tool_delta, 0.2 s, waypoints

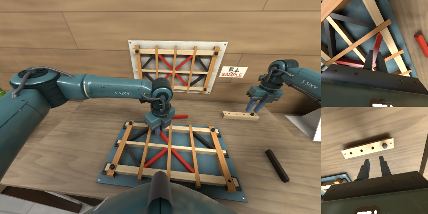R 463 357 406, 0 100 0, 99 0 -11, 29. L -5 377 286, -4 100 3, 78 1 63, 11. Base. Head 0 40. Camera 441, 0 64 77, 100 0 0

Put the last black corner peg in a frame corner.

R518531500499501500500 L500500500500500500489 E499500
